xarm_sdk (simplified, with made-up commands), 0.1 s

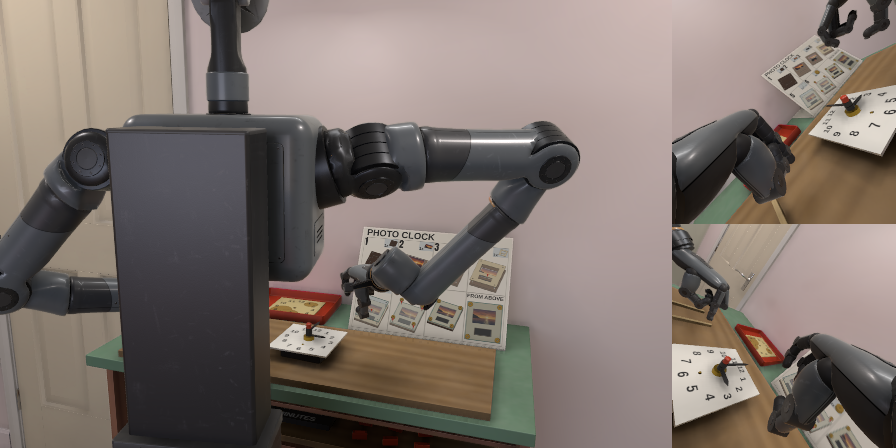R 392 -172 969, 38 18 -91, 82 39 42, 26, tips 17 17 108, 27 76 109, 6 44 75, -13 41 66. L 440 84 913, 33 -26 -91, -71 56 -42, 0, tips 23 -44 81, 24 -48 124, 6 -44 75, -13 -40 66. Base. Camera -789 -277 1406, 97 12 -21, 13 -99 1
right.set_servo_cartesian([391.7, -172.1, 969.0, 154.9, 0.1, 115.2])
right.set_gripper_position(228)
right.move_thumb(17.2, 17.4, 107.9)
right.move_index(26.6, 75.6, 108.9)
right.move_middle(5.6, 43.6, 74.8)
right.move_ring(-13.1, 40.5, 66.4)
left.set_servo_cartesian([439.9, 84.4, 912.6, -155.1, -0.1, -128.1])
left.set_gripper_position(0)
left.move_thumb(23.4, -44.2, 80.6)
left.move_index(23.6, -48.1, 124.1)
left.move_middle(5.6, -43.9, 74.8)
left.move_ring(-13.1, -40.3, 66.5)
base.move(0.0, 0.0, 0.0)

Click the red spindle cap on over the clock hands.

finish()
